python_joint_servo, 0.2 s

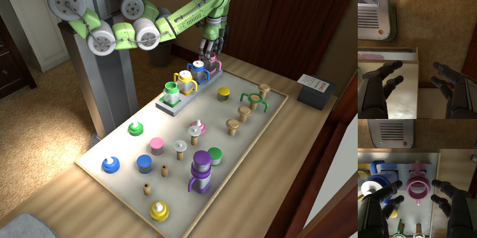R joints -59 25 47 43 115 154 81, 357 262 125, 0 0 -100, -4 100 0, 60, tips 19 -38 146, 18 38 146, -18 38 146, -18 -38 146. L joints 57 -38 82 64 128 138 -19, 265 485 28, 0 0 -100, -1 100 0, 62, tips 18 39 146, 18 -39 146, -18 -39 146, -18 39 147. Torso joints 604. Base. Camera 883 -626 760, -43 54 -72, 78 62 0
right.servo_j([-1.031, 0.435, 0.821, 0.757, 1.999, 2.688, 1.422])
right.gripper.move(0.060)
right.move_thumb(0.019, -0.038, 0.146)
right.move_index(0.018, 0.038, 0.146)
right.move_middle(-0.018, 0.038, 0.146)
right.move_ring(-0.018, -0.038, 0.146)
left.servo_j([1.003, -0.669, 1.440, 1.109, 2.232, 2.405, -0.332])
left.gripper.move(0.062)
left.move_thumb(0.018, 0.039, 0.146)
left.move_index(0.018, -0.039, 0.146)
left.move_middle(-0.018, -0.039, 0.146)
left.move_ring(-0.018, 0.039, 0.147)
torso.move(0.604)
base.move(0.000, 0.000, 0.000)

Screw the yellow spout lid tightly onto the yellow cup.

right.servo_j([-1.002, 0.375, 1.009, 0.658, 1.921, 2.776, 1.262])
right.gripper.move(0.061)
right.move_thumb(0.019, -0.039, 0.146)
right.move_index(0.018, 0.039, 0.146)
right.move_middle(-0.018, 0.039, 0.146)
left.servo_j([1.003, -0.671, 1.441, 1.110, 2.231, 2.405, -0.332])
left.gripper.move(0.063)
left.move_thumb(0.018, 0.040, 0.146)
